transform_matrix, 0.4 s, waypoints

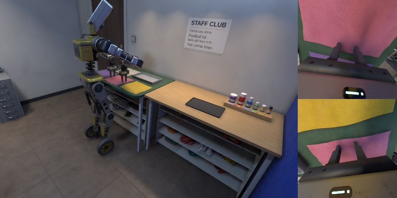R 310 -80 823, 0 0 -100, -99 -15 0, 41. L 285 129 823, 0 0 -100, -99 -15 0, 40. Base. Camera -572 -1420 1451, 61 64 -47, 74 -67 6
right matrix: 0.149 -0.989 0.000 0.310 -0.989 -0.149 -0.002 -0.080 0.002 0.000 -1.000 0.823; gripper: 0.041
left matrix: 0.149 -0.989 -0.001 0.285 -0.989 -0.149 0.003 0.129 -0.003 0.000 -1.000 0.823; gripper: 0.040
base: 0.000 0.000 0.000

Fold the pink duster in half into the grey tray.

right matrix: 0.149 -0.989 0.001 0.310 -0.989 -0.149 -0.003 -0.080 0.003 0.000 -1.000 0.818
left matrix: 0.150 -0.989 0.000 0.285 -0.989 -0.150 0.003 0.130 -0.003 0.000 -1.000 0.820
